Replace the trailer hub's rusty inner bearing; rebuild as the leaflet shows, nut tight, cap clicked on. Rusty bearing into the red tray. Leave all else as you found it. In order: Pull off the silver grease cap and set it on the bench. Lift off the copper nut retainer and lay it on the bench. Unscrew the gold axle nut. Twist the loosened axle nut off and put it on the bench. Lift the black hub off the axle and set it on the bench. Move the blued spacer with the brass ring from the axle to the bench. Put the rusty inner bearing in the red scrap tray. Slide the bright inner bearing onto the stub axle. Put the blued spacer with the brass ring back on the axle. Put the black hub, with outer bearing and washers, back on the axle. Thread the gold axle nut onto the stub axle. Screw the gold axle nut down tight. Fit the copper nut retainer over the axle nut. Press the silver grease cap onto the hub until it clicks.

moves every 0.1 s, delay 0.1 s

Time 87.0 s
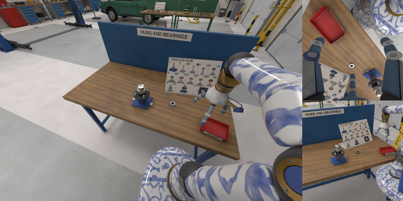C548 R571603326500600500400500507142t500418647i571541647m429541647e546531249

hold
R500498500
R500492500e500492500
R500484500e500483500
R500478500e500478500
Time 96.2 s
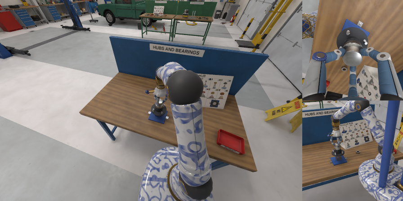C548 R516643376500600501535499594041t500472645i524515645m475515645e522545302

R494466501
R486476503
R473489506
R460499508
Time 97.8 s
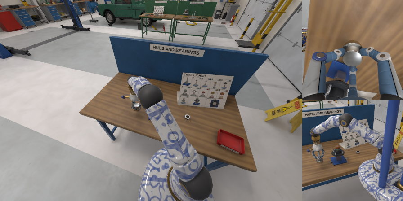C548 R470668386500600500535500594041t500471645i524514645m475515645e499571318

R501521499
R501511499
R500504500
hold
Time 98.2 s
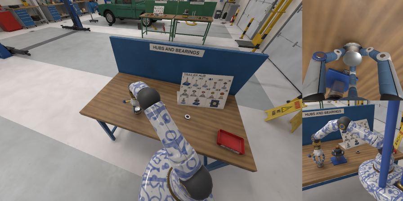C548 R470679386500600500535500594041t500471645i524514645m475515645e497575320

hold
Rt500531485i462476472m538475474
Rt500514497i479486491m522484490
Rt500486506i510505507m491503506
Rt500457504i539522504m463521504
R500502499t500457502i544526501m461523503
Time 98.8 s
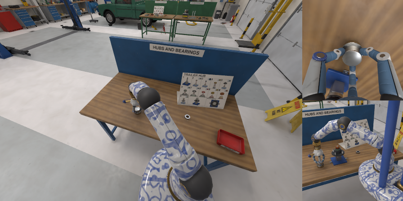C548 R470678386500600500535500594043t500469647i525514646m474514647e497575320

Rt500464496i534520497m463522496
Rt500483496i519512495m480512495
Rt500490497
Rt500495499i505503498
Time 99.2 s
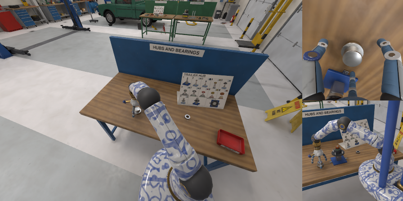C548 R470679386500600500535500594137t500423648i566538648m433538648e497575320

Rt500497499
Rt500497499
R500495500t500510500i496497500m505498500
R500487500t500513500i491495500m510495500
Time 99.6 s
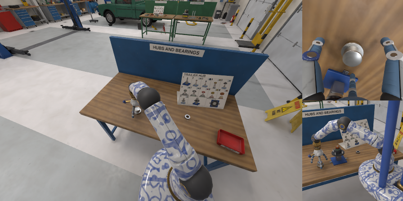C548 R470679386500600500535500594142t500418647i571541647m429541647e497575320

R501478500500504500500i490494500
R501471500500511500500t500508499i490495499m508495499
R501468499500517500500t500506500i490495500m508495499
R503468499500522500500t500505500i490494500m509495500
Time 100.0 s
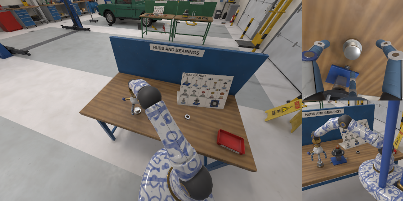C548 R470671386500600500542500591123t500431647i560535647m440535647e498571318

R506468499499524500500t500505500i489494500m510494500
R509469498499525500500t500506500i490494500m510494500
R512471497500525499500t500507500i490494500m510494500
R516472497500525499500t500508500i490494500m510494500e501486488
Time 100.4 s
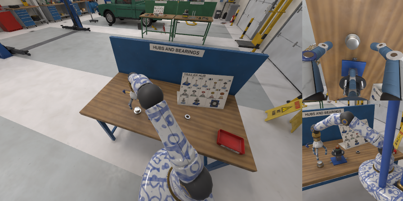C548 R472657385499600500570500571100t500438647i548528647m451529647e499565314

R519474496499525500500t500508500i490494496m510494497
R522476496499525500500t500508500i490494493m510494494
R525480495500525500500t500508500i496497497m504498498
R526483494500525499500t500509499i497498496m504498495
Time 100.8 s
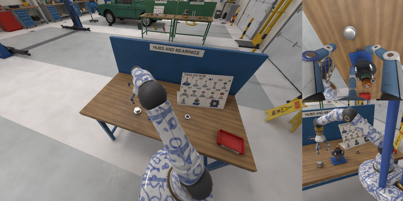C548 R480646384500600500592500540075t500448647i536521643m463521644e501558309

R528485494499525499500t500511494m502499497
R529488494499525500500t500504499i494497497m507496497
R531491494500525500500t500518497i480489491m520488490
R531493494500525499500t500503497i501501500m500500499
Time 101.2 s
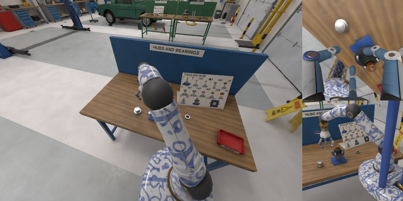C548 R492639381499600500600501504061t500459643i532518640m467519640e505552304

R531495494499519499500t500511496i492496497m508495497
R532498493499509499500t500495498i507504499m493504499
R532500493t500496498i507504502m493504502
R530504494t500494499i509505503m491505503
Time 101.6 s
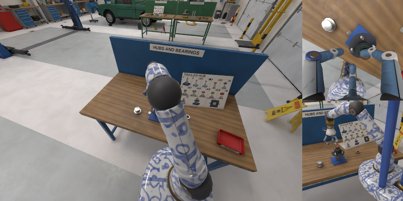C548 R505637378500600500597500477043t500468641i524514636m476514636e509548301

R524512495t500498498
R515522497
R507526499
R503523500
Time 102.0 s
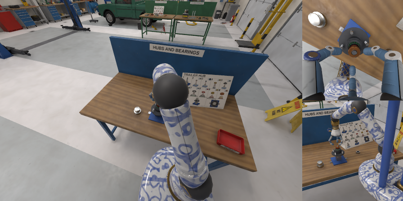C548 R515643376500600500597500477059t500463639i532519639m467519639e512547302

R501516499
R500509499t500499500
R500504500t500499501
hold
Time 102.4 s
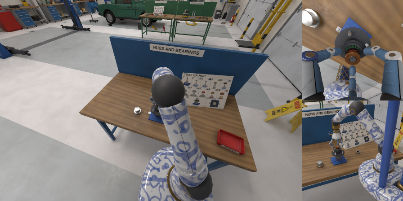C548 R516650376500600500597500477059t500463639i533519639m467519639e511549304

R500500500
R500500500
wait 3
Rt500504496i495497494m505497494
Rt500512493i490494493m510495493
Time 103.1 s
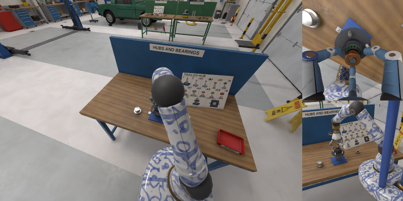C548 R516651376500600500597500477060t500462640i533519639m467519639e511549304

Rt500512493i490494494m510494494
Rt500508496i491495497m509495497
Ri495497499m505497499
Rt500502500
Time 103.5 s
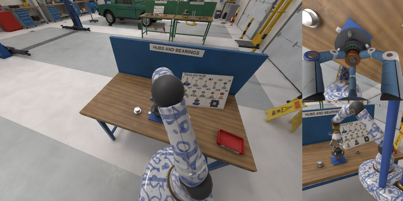C548 R516651376500600500597500477036t500474633i522513633m478513633e511549304

Rt500499502i494496497m506497497
Rt500508497i481489486m519489486
Rt500519490i471484474m529484474
Rt500518490i473486477m526485477
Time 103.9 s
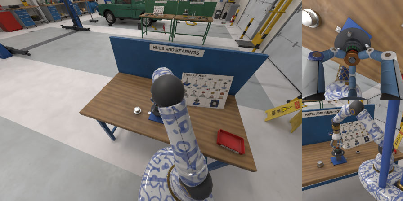C548 R516651376500600500597499477032t500474634i520511632m480510631e511550304

Rt500515493i476488482m523488482
R499498500t500512495i478489484m521489485
R499493500t500510496i480490486m519490487
R499485500t500509496i481491487m518491488
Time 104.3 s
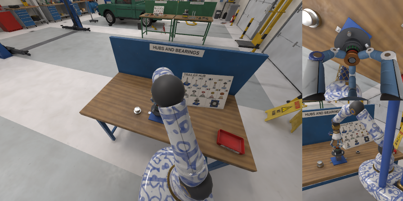C548 R516650376500600500597500477031t500474634i520510632m480510631e511549304

R497478500t500507497i483492489m516492490
R494474499t500506497i485493491m514493492
R485478498i486494492m513494493
R471487496500500500500t500506497i487495492m512495493
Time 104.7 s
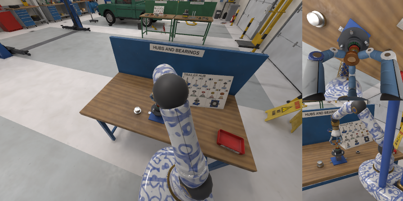C548 R514641376500600500597500477032t500473634i520510632m480510631e512547301

R458496494t500506497i488495493m511495494
R450501493
R447505493e477509495
R446509492
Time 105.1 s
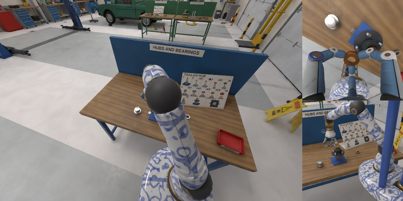C548 R496639373501600500597500477032t500473634i520510632m480510631e507547298

R446513492
R448517493
R452523493
R455528493
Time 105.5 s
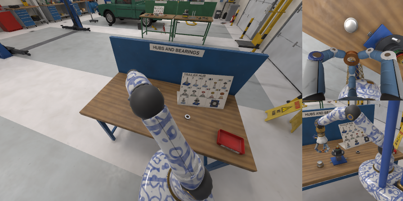C548 R476644371501600500597499477032t500473634i520510632m480510631e497553297

R459534494
R464540495
R471545496
R478549497
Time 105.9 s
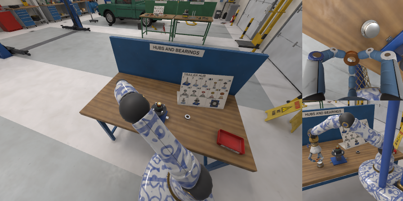C548 R456661368501600500597499477032t500473634i520510632m480510631e487563300

R485550498
R491550499t500507496i488495494m510495495
R496542500
R500530501
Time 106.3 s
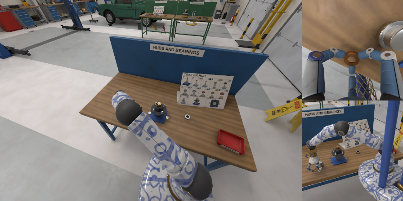C548 R450680367501600499597499477032t500473634i520510632m480510632e480575304

R501518500
R501509500
R501504500
hold
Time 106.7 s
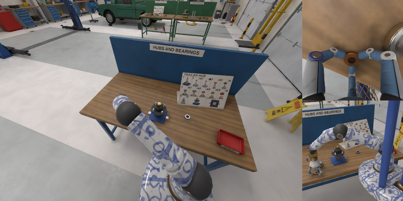C548 R450689367500600500597500477032t500474633i520511632m480510632e478581306

Rt500508496i487492492m513494493
Rt500509495i486492491m514493492
Rt500510495m515493492
R500500500
hold
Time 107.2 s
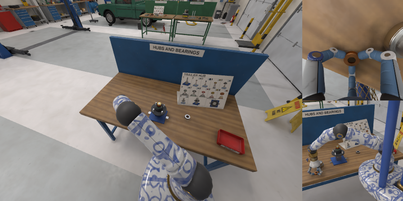C548 R450690367500600500597500477032t500474633i520510632m480510632e478580306

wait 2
Rt500507496i491495495m509496496
R501501501500499500500t500501500i498499500m502499500
Rt500499500i501500500m499500500
R501501500500499500500t500498500i501501500m499501500
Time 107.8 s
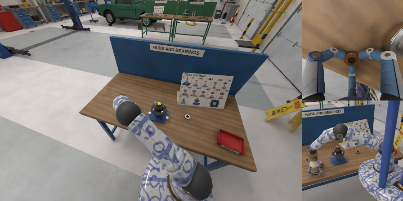C548 R450690367500600500597500478032t500474633i520510632m480510632e478581306

R500501500500498500500t500498500i502501500m499501500
R500499500t500497500i502501500m498501500
R500492500t500494501i506504500m494504500
R501482500500501500500m494505500
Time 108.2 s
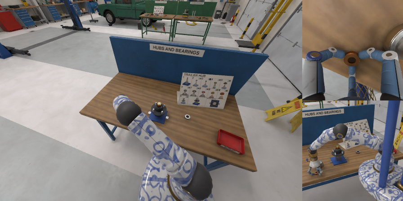C548 R450689367500600500598500480037t500471633i522512632m478511632e479580306

R502468500500505500500t500498500m496504500
R504457501500509500500t500501499
R509451501500514500500i500501500
R515450502499518500500
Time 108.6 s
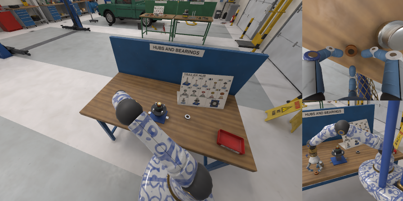C548 R451677367500600501596500473048t500467633i528515632m473515632e481573303

R522452503499520499500
R528456504499521499500
R535460504500521499500
R541466505500521499500
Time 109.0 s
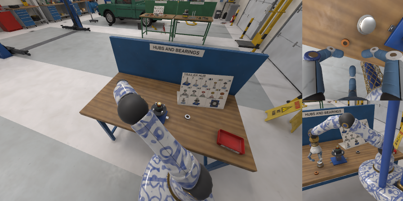C548 R460657369500600500585501447047t500468632i527516632m473515632e487562298

R545473506499520500500
R548479507499520500500
R550484508499521499500
R552487508499520499500
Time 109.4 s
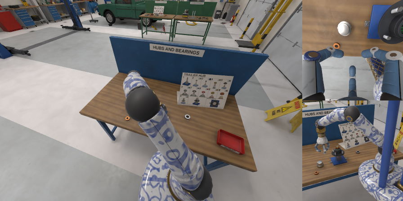C548 R475646370499600500568501427047t500468632i527516632m473515632e495553296

R552491507500513499500
R553495507500506499500
R550499507
R545503507
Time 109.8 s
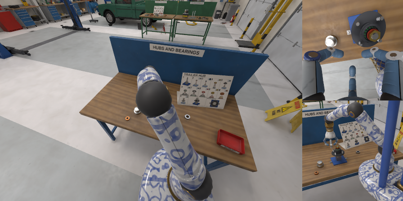C548 R501641374500600500548500412047t500468632i527516632m473515632e502549297

R533512505
R521520503
R509521501
R503518500
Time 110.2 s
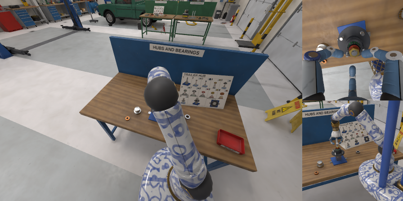C548 R515645376500600500548500412047t500468632i527516632m473515632e507550302

R500511500
R500506500
hold
hold
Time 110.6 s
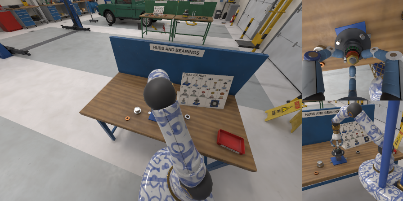C548 R516651376500600500548500412047t500468632i527516632m473515632e506552304

hold
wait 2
R500499500500507500500t500505500i496497500m505498500
R499499499500514500500t500510500i491495500m510495500
R499499499500516500500t500510500i490494500m510494500e492503499
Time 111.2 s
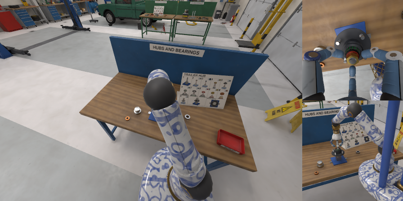C548 R516651376500600500547500412047t500468632i527516632m473515632e506552304

R500500500500516500500t500510500i490494500m510494500
R500500500500513500500t500502499i497498498m503498498
R500500500500509500500t500509495i488493491m512493491
R500500500t500517487i477487478m522487478
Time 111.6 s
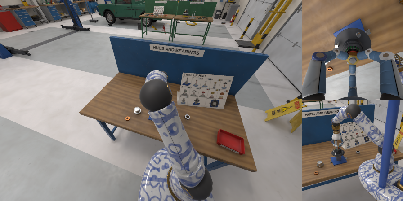C548 R516651376500600500523500403024t500480632i518510633m483510633e503553303

Rt500522483i472484471m527484471
Rt500518487i475486477m524486478
R500498500500498500500t500515490i478488482m521487483
R500498500500495500500t500517487i475486478m523486478
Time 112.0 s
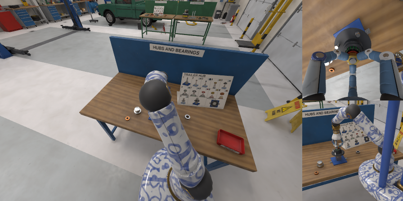C548 R516651376500600500520500402022t500482631i517510631m484510631e503553303

R500499500500492500500t500519485i473485474m526485475
R500499500500487500500t500520483i473484472m527484472
R500499500500481500500
R500499500500475500500
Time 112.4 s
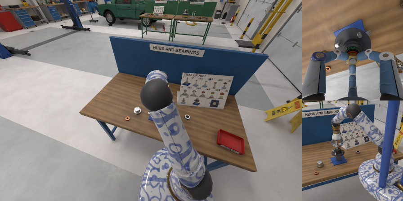C548 R516651376500600500531500405022t500482631i517510631m484509631e504553304

R500499500500468500500
R500499500500456500500
R500499500500446500500
R500499500500442501500t500518486i474486476m524485476
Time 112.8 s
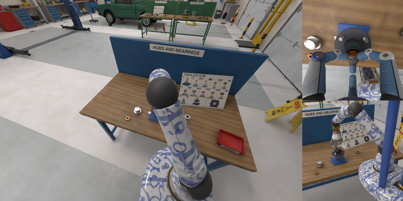C548 R516651376500600500578500438022t500482631i517510631m484510631e508551304

R500498500500442501500t500520484i472485472m526484473
R500498500500441500500
R500499500500441500500i472485473
R500498501500441501500t500519484
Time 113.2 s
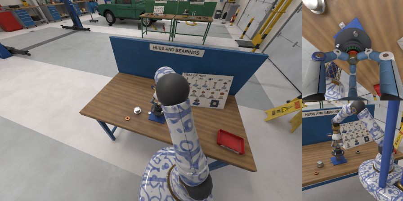C548 R516651376501600500598499519022t500482631i517510631m484510631e514549305

R500498501500441501500
R500498501500441500500
R500498501500442500500i473485474m526484475
R500498500500442501500
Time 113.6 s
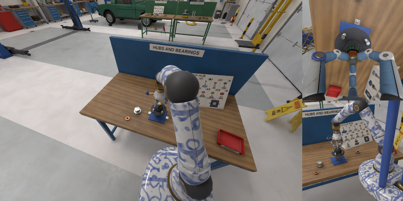C548 R516651376501600500548500588022t500482631i517510631m484510631e521547306

R499498500500442501500
R499498500500441500500
R499498500500442500500
R499498500500442500500e509500502
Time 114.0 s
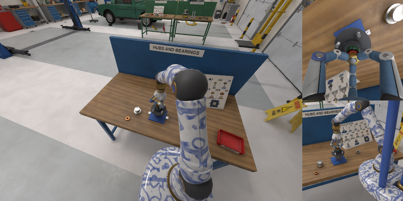C548 R516651376500600500464500593022t500482631i517510631m484510631e527546306

R499498500500442500500t500519485i473486475m525485476
R499498500500442500500
R499498500500441500500
R499498500500441500500
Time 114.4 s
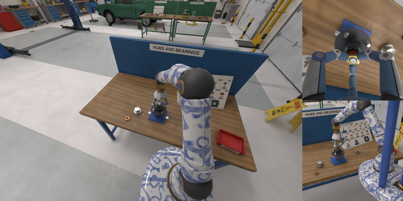C548 R516651376500600500406500533022t500482631i517510631m484510631e531546307

R499498499500442500500
R500498499500441500500t500518485i474487475m524485476
R500498499500441500500
R500498499500442500500
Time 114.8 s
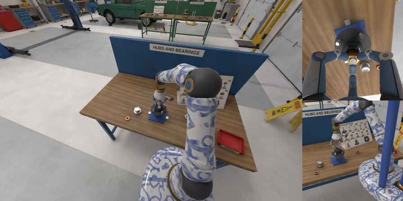C548 R516651376500600500409500459022t500482631i517510631m484510631e537547309

R500498499500446500500
R500498499500465500500
R500498499500487500500
Rt500517487i475488478m523486479
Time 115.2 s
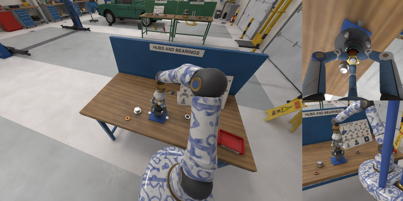C548 R516651376500600500459500409022t500482631i517510631m484510631e542548310

Rt500514490i479490483m519488484
Rt500509493i485493489m514492490
Rt500503498i494497497m505497497
R500498500500501500500t500499500i500500501m500500501
R501498500500502500500t500499500i501501500m499501500
R501499500500503500500t500498500i501501500m499501500
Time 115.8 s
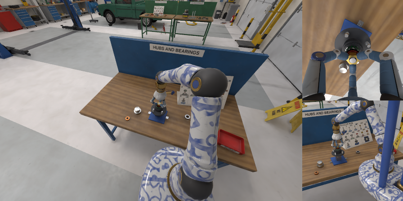C548 R516651376500600500460500409024t500480632i518510632m483510632e542548310

R500500500500507500500t500498499i502501499m498501499
R500500500500513500500t500494499i505503499m496502499
R500500500500530500500t500495501i505503500m495502500
R500500499500547500500i503502500
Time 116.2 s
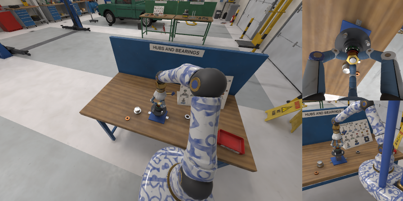C548 R516651376500600500445500416031t500476631i521512632m481512632e541548310

R500500499500556500500i501501501
R500499500500558500500
R500499500499557500500
R500500500499557500500
